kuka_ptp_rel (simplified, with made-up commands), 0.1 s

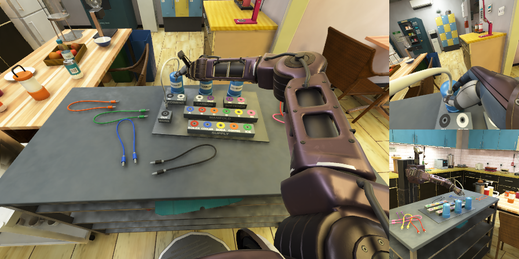R joints 98 38 -115 76 41 -29 137, 720 -167 153, 51 60 -61, 76 -65 -1, 3, tips 17 28 105, 13 49 105, 6 38 53, -9 36 47, -18 35 42. Torso joints 652. Base. Head -20 50. Camera 124 -29 509, 61 -22 -77, -34 -94 0

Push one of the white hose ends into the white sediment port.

PTP_REL {A1 -2.08, A2 0.13, A3 0.56, A4 -0.69, A5 -2.93, A6 0.77, A7 1.84}
GRIP(0.0)
SET_thumb({thumb_x -2.0, thumb_y -0.5, thumb_z 0.8})
SET_index({index_x -0.2, index_y 1.6, index_z 0.6})
SET_torso({t1 -0.9})
